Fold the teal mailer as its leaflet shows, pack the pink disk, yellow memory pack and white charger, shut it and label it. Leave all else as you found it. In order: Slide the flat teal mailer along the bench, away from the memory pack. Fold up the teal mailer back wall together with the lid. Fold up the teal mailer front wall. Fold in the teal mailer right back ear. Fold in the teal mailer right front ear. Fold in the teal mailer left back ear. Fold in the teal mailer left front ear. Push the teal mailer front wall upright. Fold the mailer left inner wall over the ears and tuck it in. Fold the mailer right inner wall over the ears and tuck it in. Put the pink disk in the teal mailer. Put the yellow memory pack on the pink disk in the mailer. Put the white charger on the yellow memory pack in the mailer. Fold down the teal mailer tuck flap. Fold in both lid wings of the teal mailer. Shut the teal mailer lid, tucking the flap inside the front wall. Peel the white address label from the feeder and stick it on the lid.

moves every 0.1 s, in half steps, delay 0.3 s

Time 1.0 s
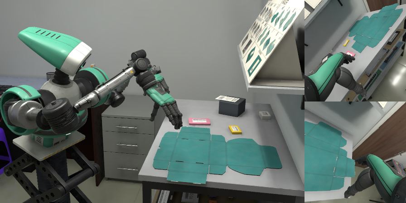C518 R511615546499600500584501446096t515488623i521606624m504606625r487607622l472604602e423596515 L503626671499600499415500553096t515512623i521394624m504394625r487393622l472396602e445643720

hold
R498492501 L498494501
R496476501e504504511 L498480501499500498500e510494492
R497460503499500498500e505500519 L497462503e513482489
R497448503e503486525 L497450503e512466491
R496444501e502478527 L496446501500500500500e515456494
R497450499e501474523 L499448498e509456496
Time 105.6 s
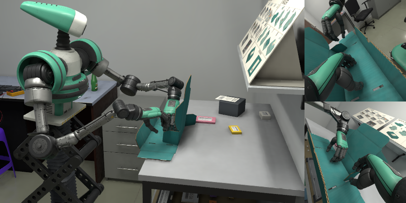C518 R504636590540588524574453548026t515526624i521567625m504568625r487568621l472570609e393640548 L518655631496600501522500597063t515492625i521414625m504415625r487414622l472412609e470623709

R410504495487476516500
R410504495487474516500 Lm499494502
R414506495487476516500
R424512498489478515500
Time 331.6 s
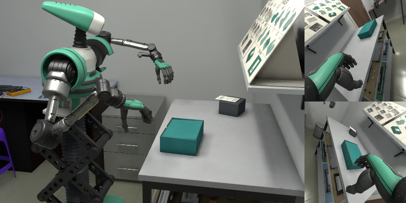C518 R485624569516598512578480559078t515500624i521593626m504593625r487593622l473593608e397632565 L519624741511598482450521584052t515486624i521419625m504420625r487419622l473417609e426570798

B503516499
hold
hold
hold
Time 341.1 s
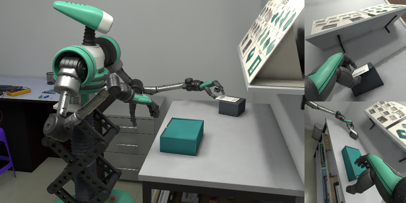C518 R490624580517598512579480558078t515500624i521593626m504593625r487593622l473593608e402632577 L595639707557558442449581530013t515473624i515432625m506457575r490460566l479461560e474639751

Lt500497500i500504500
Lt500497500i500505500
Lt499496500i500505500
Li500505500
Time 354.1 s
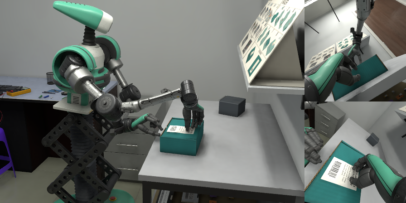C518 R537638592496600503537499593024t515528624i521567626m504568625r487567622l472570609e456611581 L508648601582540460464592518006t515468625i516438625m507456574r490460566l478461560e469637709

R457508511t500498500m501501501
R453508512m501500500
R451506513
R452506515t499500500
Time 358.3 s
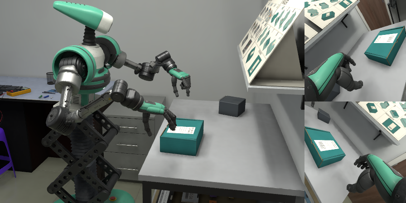C518 R506621543523597506594476524068t515505624i521588626m504588625r487588622l473590609e409620567 L538621659517597483432524570037t515489624i515417626m507456574r490460566l478461560e493615759

done
